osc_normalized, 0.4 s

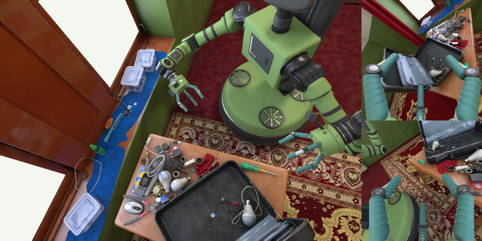R 480 32 167, -19 92 -34, 94 27 21, 93. L 351 439 332, 93 -13 -35, -25 -91 -33, 102. Camera 624 505 1042, -5 -44 -89, -88 44 -17

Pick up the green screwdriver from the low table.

[-0.168, 0.519, -0.093, -0.113, 0.227, -0.195, -0.67, 0.000, 0.000, 0.000, 0.000, 0.000, 0.000, -1.00]
